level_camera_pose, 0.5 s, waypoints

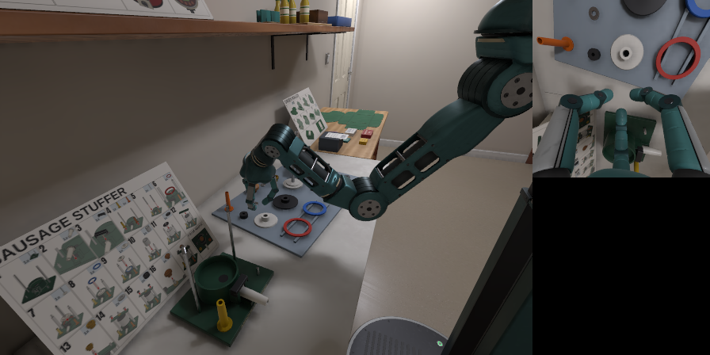R -48 428 648, -10 99 12, 62 16 -77, 30, tips 0 -23 153, 20 12 152, -20 11 153. Base. Camera 1414, -2 47 88, 100 5 0
R488607412490599512562516423030t500500500i500500500m500500500 B500500500

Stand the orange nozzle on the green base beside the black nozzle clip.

R460609446485597519559524423030i500501500m500501500
